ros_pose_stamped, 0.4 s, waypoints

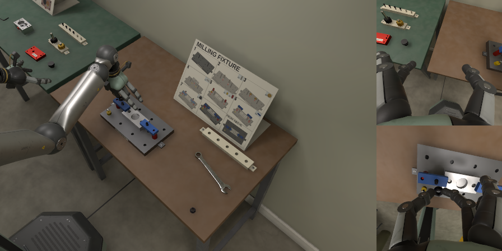R 645 -25 133, 6 0 -100, 26 -97 1, 13, tips 0 -18 145, 23 85 141, 0 13 146, -23 91 139. L 454 288 173, 75 14 -64, 20 -98 1, 97, tips 0 58 145, 23 -99 133, 0 -56 147, -23 -102 129. Base. Camera 199 -859 1158, 42 41 -81, 70 -71 0
right_pose: {position: {x: 0.6452, y: -0.0248, z: 0.1328}, orientation: {x: 0.991, y: 0.130, z: 0.029, w: 0.003}}
right_gripper: {position: 0.0128}
right_thumb: {thumb_x: 0.0000, thumb_y: -0.0179, thumb_z: 0.1448}
right_index: {index_x: 0.0230, index_y: 0.0846, index_z: 0.1415}
right_middle: {middle_x: 0.0000, middle_y: 0.0126, middle_z: 0.1464}
right_ring: {ring_x: -0.0230, ring_y: 0.0907, ring_z: 0.1389}
left_pose: {position: {x: 0.4537, y: 0.2880, z: 0.1732}, orientation: {x: -0.901, y: -0.093, z: -0.423, w: 0.037}}
left_gripper: {position: 0.0966}
left_thumb: {thumb_x: 0.0000, thumb_y: 0.0583, thumb_z: 0.1448}
left_index: {index_x: 0.0230, index_y: -0.0988, index_z: 0.1325}
left_middle: {middle_x: 0.0000, middle_y: -0.0560, middle_z: 0.1467}
left_ring: {ring_x: -0.0230, ring_y: -0.1022, ring_z: 0.1294}
base: {forward: 0.0000, left: 0.0000, turn_left: 0.000}

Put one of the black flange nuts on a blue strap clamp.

right_pose: {position: {x: 0.6473, y: -0.0169, z: 0.1179}, orientation: {x: 0.991, y: 0.133, z: -0.002, w: 0.006}}
right_gripper: {position: 0.0000}
right_thumb: {thumb_x: 0.0000, thumb_y: -0.0121, thumb_z: 0.1427}
right_index: {index_x: 0.0230, index_y: 0.0849, index_z: 0.1413}
right_middle: {middle_x: 0.0000, middle_y: 0.0055, middle_z: 0.1433}
right_ring: {ring_x: -0.0230, ring_y: 0.0927, ring_z: 0.1379}
left_pose: {position: {x: 0.4534, y: 0.2875, z: 0.1733}, orientation: {x: -0.901, y: -0.092, z: -0.423, w: 0.037}}
left_thumb: {thumb_x: 0.0000, thumb_y: 0.0581, thumb_z: 0.1450}
left_index: {index_x: 0.0230, index_y: -0.1027, index_z: 0.1288}
left_middle: {middle_x: 0.0000, middle_y: -0.0564, middle_z: 0.1467}
left_ring: {ring_x: -0.0230, ring_y: -0.1017, ring_z: 0.1297}
base: {forward: 0.0000, left: -0.0001, turn_left: 0.000}
